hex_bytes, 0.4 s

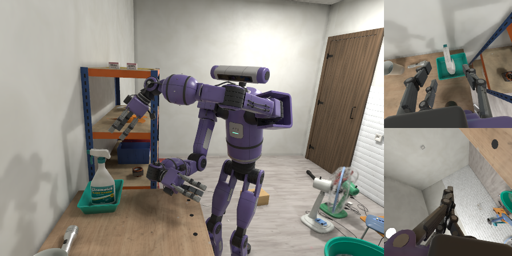R 56 501 830, 84 7 -54, 31 75 58, 0. L -310 284 965, -60 79 -13, -20 0 98, 76. Camera 1529, 1 26 97, 100 -5 0

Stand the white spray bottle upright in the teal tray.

done
